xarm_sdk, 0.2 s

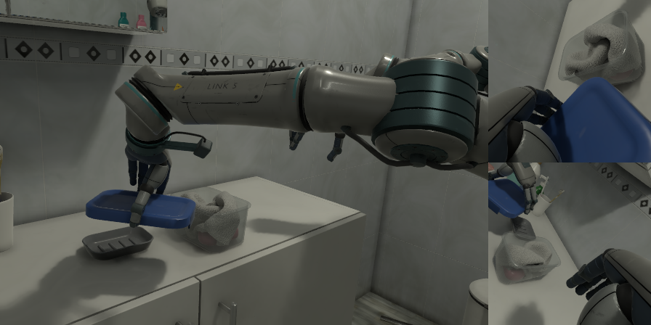R 522 107 994, 18 11 -98, 82 53 21, 70, tips 15 5 122, 21 90 123, 4 90 123, -13 91 120, -28 91 104. L 634 465 919, 17 18 -97, -62 78 3, 93, tips 14 19 118, 22 -112 114, 4 -111 119, -12 -112 116, -28 -102 98. Camera 107 865 1167, 60 -76 -24, -77 -63 6
right.set_servo_cartesian([522.4, 107.0, 994.4, 168.0, 0.4, 122.7])
right.set_gripper_position(638)
right.move_thumb(15.3, 5.2, 122.3)
right.move_index(20.7, 89.8, 122.6)
right.move_middle(4.0, 90.3, 122.8)
right.move_ring(-12.7, 90.5, 119.6)
right.move_little(-28.3, 90.8, 103.7)
left.set_servo_cartesian([634.1, 464.5, 918.7, 178.0, 14.0, -141.8])
left.set_gripper_position(850)
left.move_thumb(14.3, 18.6, 117.6)
left.move_index(21.7, -111.9, 114.1)
left.move_middle(4.0, -110.6, 119.1)
left.move_ring(-12.1, -112.4, 115.7)
left.move_little(-28.0, -102.2, 98.0)

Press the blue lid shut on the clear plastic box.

right.set_servo_cartesian([522.2, 106.8, 994.4, 168.0, 0.3, 122.7])
right.set_gripper_position(636)
right.move_thumb(15.4, 4.8, 122.6)
right.move_index(20.7, 90.0, 122.8)
right.move_middle(4.1, 90.3, 122.6)
right.move_ring(-12.6, 90.7, 119.6)
right.move_little(-28.2, 90.9, 103.3)
left.set_servo_cartesian([638.7, 457.8, 930.8, 177.6, 14.2, -150.4])
left.move_thumb(13.0, -16.2, 122.6)
left.move_index(21.1, -90.5, 119.8)
left.move_middle(4.0, -100.9, 120.9)
left.move_ring(-11.7, -106.8, 118.0)
left.move_little(-28.1, -102.9, 97.6)
